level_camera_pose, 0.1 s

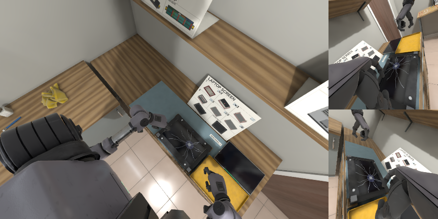R 234 800 -97, -9 99 11, 6 -10 99, 19, tips 15 23 108, 23 70 110, 5 44 75, -11 40 66, -27 38 59. L -15 801 179, 9 99 -11, -99 10 5, 20, tips 16 -22 109, 23 -70 110, 5 -44 74, -11 -40 66, -27 -38 60. Base. Head 48 69. Camera 1001, 0 93 36, 100 0 0
R558700226491599511506490599019t500500500i500500500m500500500r500500500l500500500 L496700295509599489401510505020t500500500i500500500m500500500r500500500l500500500 B500500500 E500500

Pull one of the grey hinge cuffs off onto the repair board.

Rr500501500 L496700295509599490401510505020m500500501l500500501 B514518499
